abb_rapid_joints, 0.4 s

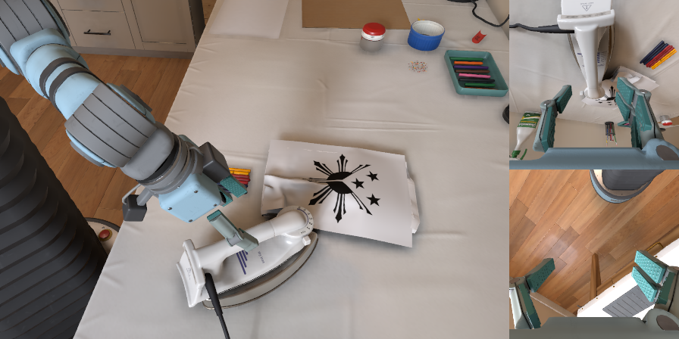R joints 32 0 77 0 -109 0, 454 -212 150, 0 0 -100, 0 100 0, 120. L joints 38 6 60 -21 -87 67, 519 358 153, 15 44 -88, -95 33 0, 74. Torso joints 443. Camera 765 211 585, -53 38 -76, 61 79 -2
T_ROB_R: MoveAbsJ [32.2,0.0,77.1,0.0,-109.3,0.0], vmax, fine, tool0;
T_ROB_R: g_MoveTo 120.0;
T_ROB_L: MoveAbsJ [38.4,5.7,59.6,-21.2,-87.1,66.9], vmax, fine, tool0;
T_ROB_L: g_MoveTo 74.3;
Set_torso [443.0];

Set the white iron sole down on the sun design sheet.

T_ROB_L: MoveAbsJ [39.7,6.0,45.5,-21.6,-73.0,76.7], vmax, fine, tool0;
T_ROB_L: g_MoveTo 67.3;
